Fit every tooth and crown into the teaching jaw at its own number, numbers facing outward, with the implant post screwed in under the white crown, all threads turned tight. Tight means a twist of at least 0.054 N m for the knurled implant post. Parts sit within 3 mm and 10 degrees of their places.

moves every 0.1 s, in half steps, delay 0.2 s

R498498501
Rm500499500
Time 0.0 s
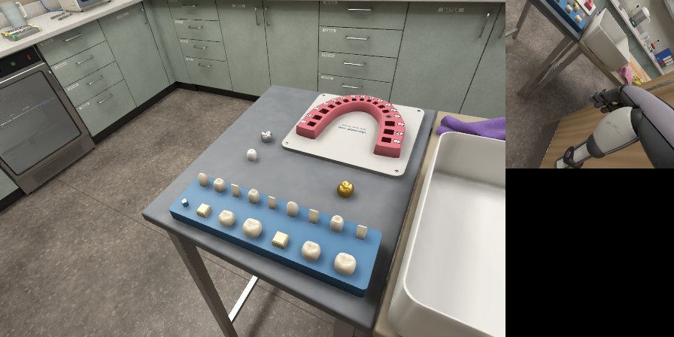C542 R477580191500600500573500568081t513490603i518589604m503590605r489590602e410510218

Ri498500500m500484499r500491501
Ri496500500m500463488r500464495
Ri496500500m501453468r502447473
Ri497500500m502465463r502458456
Rm501485474r502482464
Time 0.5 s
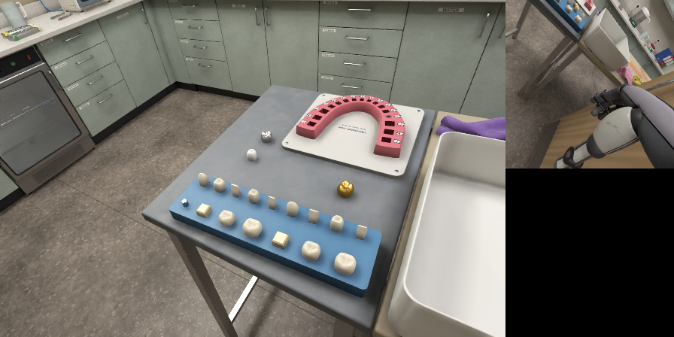C542 R477580191500600500573500568073t513490603i515589604m503561599r489564601e410510218

Rr501497482
Rm500499495r500499494
Rm500500496r500500495
R498492501r500500497
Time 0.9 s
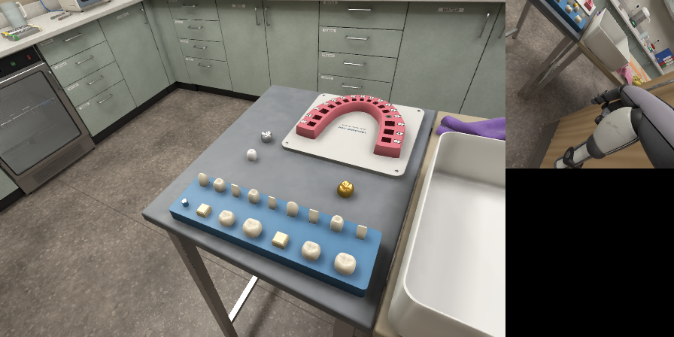C542 R477580191500600500573500568061t513489603i513589604m505537566r492534559e410510218

R498480501e500482500
R498460501e500464500
R498444501e500448500
R498436501e500444500
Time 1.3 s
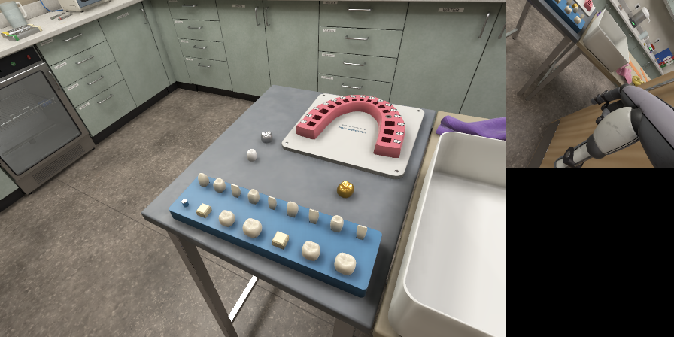C542 R477579191500600500573500568061t513489603i513589604m505537563r492534556e410510218

R498440501e500444500
R498452501e503446498
R498470501
hold
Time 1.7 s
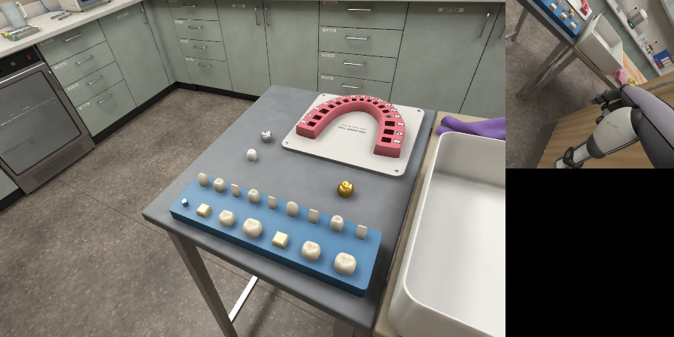C542 R477569191500600500573500568061t513489603i513589604m505537563r492534556e410501219

hold
hold
hold
B504504503
B511512509
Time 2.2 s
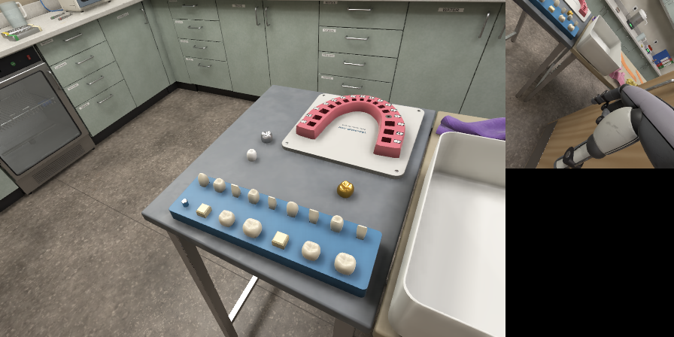C542 R477566191500600500573500568061t513489603i513589604m505537563r492534556e410496218

B519522516
B527530523
B533538529
B538544533
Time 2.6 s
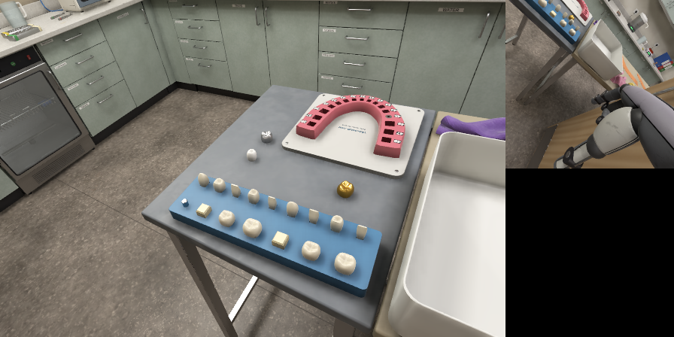C542 R478566199500600501572500570061t513489603i513589604m505537563r492534556e410496227

B541548536
B543549538
B543550538
B541548536
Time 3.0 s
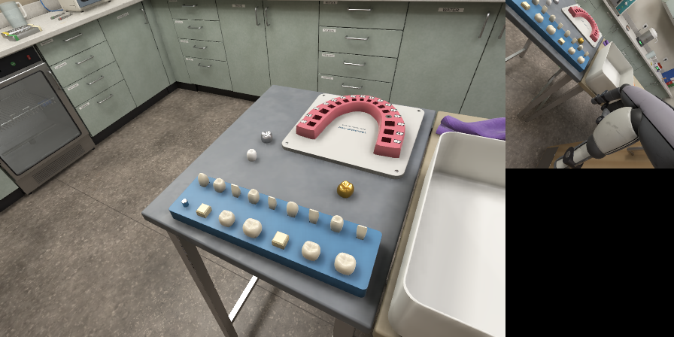C542 R479566238500600500565500576061t513489603i513589604m505537563r492534556e409496258

B538544533
B533538529
B527531524
B519522517
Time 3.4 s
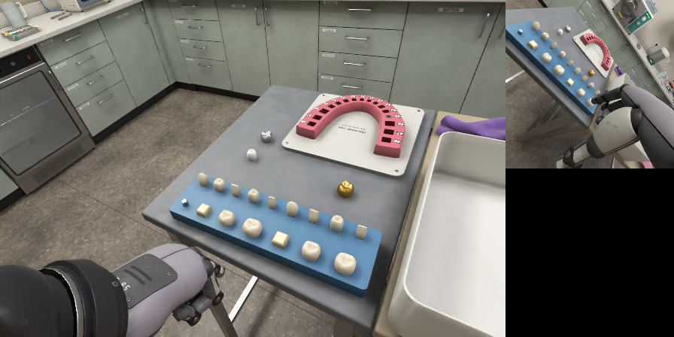C542 R476566282500600500556500583061t513489603i513589604m505537563r492534556e404496293

B511512510
hold
hold
hold
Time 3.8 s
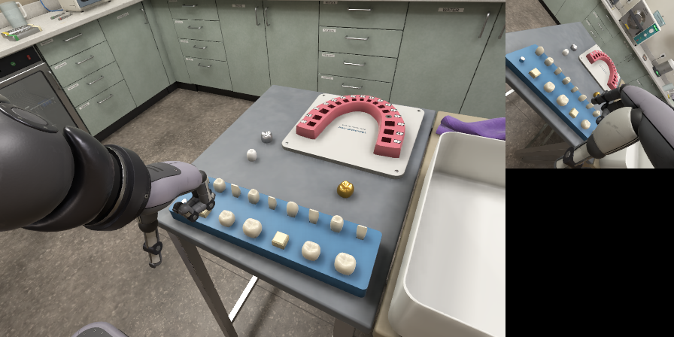C542 R472566303500600500552500586061t513489603i513589604m505537563r492534556e400496310

hold
hold
hold
hold
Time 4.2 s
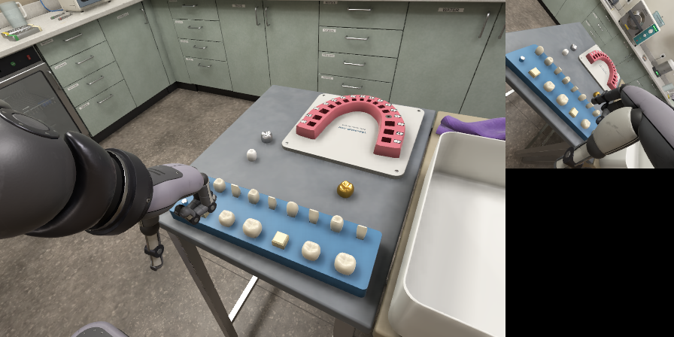C542 R472566302500600500552500586061t513489603i513589604m505537563r492534556e400496310

hold
R496504505t500506501i500494501
R494512512t500512501i500489501
R489526522t500513501i500486501
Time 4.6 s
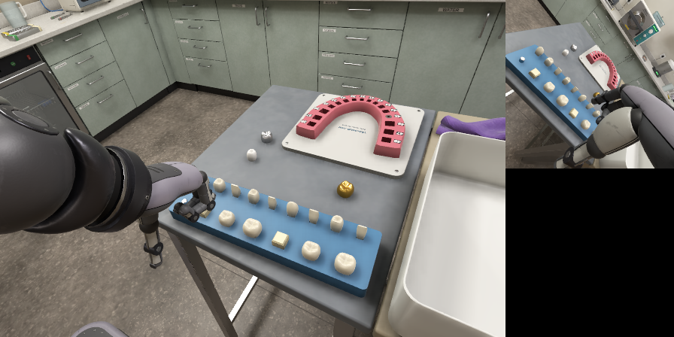C542 R472566302500600500552500586061t513489603i513589604m505537563r492534556e400496310

R485538530t500512500i500487500
R481550540t500512500i500487500
R477556548t500513500i500488500
R475556554t500512500i500489500
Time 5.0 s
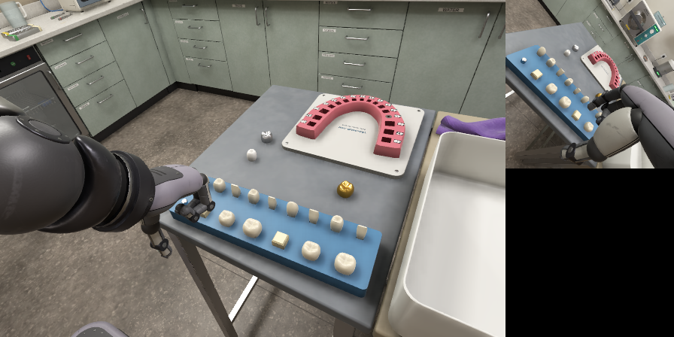C542 R471570305500600500552500586039t513503605i513573605m505537563r492534556e400496312

R471554559t500510500i500495500
R470548565t500499500
R469542568t501508498i501488497m500500499r500500499
R468532573t500502500i500498500m501500500e479500529
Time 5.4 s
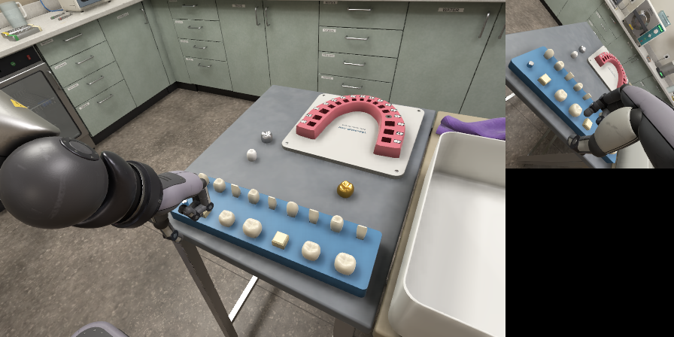C542 R467579314500600500552500586018t513518605i513560605m505536563r492534556e399498316

R465522576500502500500t501514497i501489497m500500499e473498531
R465514578t499499500i499504501m500500501
R462510578t499497501r500500501
R465512578
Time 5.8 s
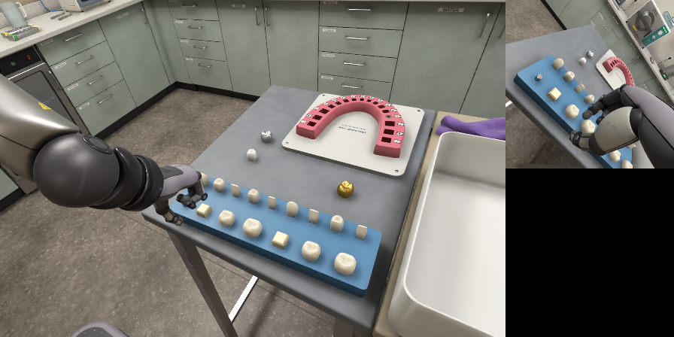C542 R463586326500600500552500585010t513523604i514554604m505536562r492534555e396498322

R465518576
R467530572
R470542565
R476558553
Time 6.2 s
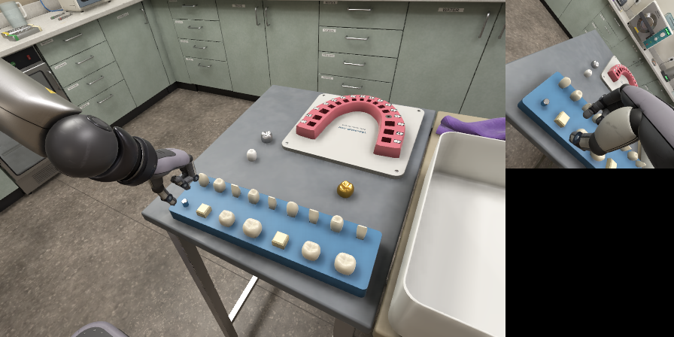C542 R457588339500600500553500585014t512520605i513558605m505536563r492534556e390498328

R481566540
R487570524
R492564513
R495550506
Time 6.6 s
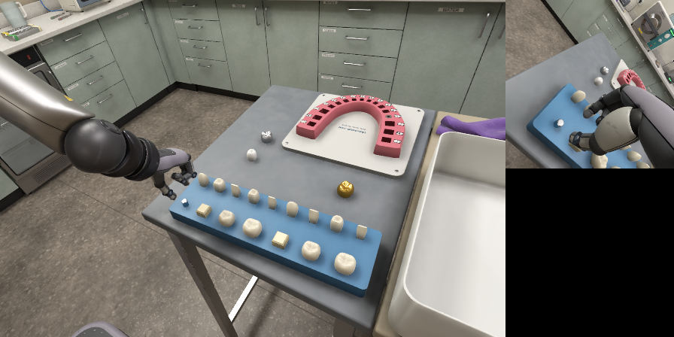C542 R453597348500600500552500585014t512520605i513558605m505536563r492534556e390502333

R497534502
R497518500
hold
hold
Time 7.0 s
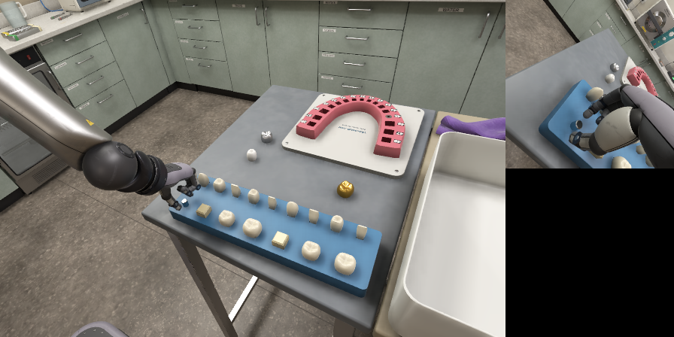C542 R452606350500600500553500585014t512520605i513558605m505536563r492534556e395506335

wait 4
R496498501
hold
hold
hold
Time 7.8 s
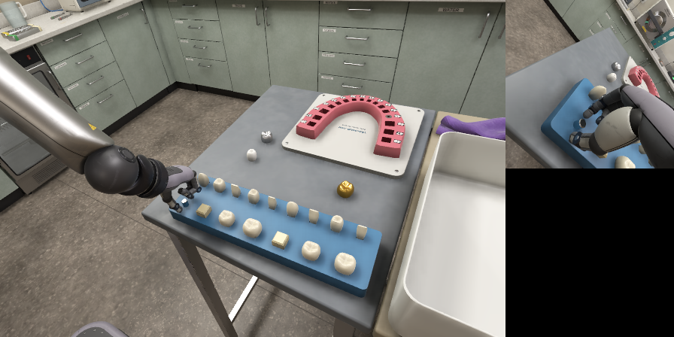C542 R452608350500600500553500585014t512520605i513558605m505536563r492534556e395507336

hold
Rt500507500i500496500
R498500501
Rt500507499i500496500
Rt500506499i500496500
Rt500505500i500496500
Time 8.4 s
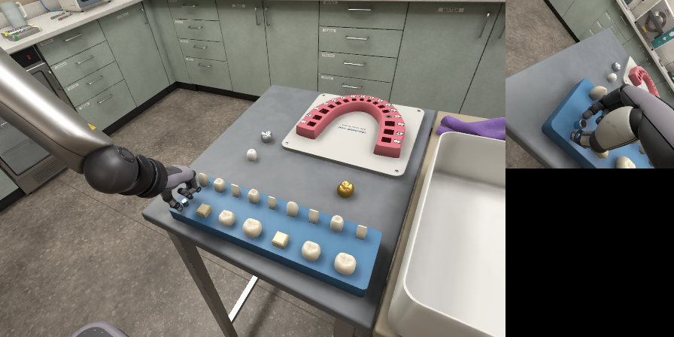C542 R452607350500600500553500585009t512525605i513555605m505536563r492534556e395507336

Ri500496500
Rt500498500i500495500
Rt501504498i501496498m500500499r500500499
R500490500t501511496i501491497m500500497r500500498
